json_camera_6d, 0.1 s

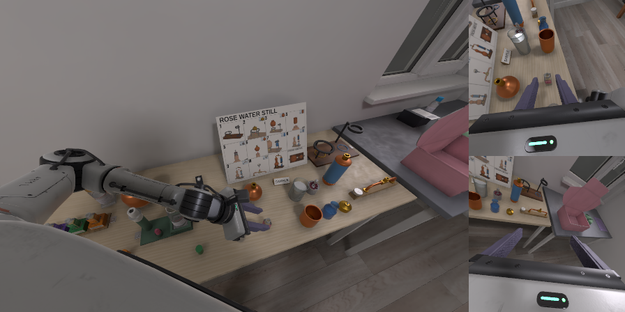R 573 200 203, 27 -18 95, 91 -27 -31, 128. L 87 207 511, 66 39 64, 24 69 -68, 46. Base. Head 20 46. Camera 1341, 0 -70 -72
{"right": {"position": [0.573, 0.200, 0.203], "rotation": [-0.311, -0.946, -0.093, 0.912, -0.270, -0.308], "gripper": 0.128}, "left": {"position": [0.087, 0.207, 0.511], "rotation": [0.709, -0.603, -0.364, 0.243, 0.695, -0.677], "gripper": 0.046}, "base": [0.000, 0.000, 0.000], "head": [0.341, 0.797]}

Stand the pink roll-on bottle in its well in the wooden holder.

{"right": {"position": [0.573, 0.200, 0.203], "rotation": [-0.311, -0.946, -0.093, 0.913, -0.269, -0.308], "gripper": 0.128}, "left": {"position": [0.097, 0.217, 0.523], "rotation": [0.713, -0.597, -0.367, 0.235, 0.697, -0.678], "gripper": 0.046}, "base": [0.000, 0.000, 0.000], "head": [0.340, 0.797]}
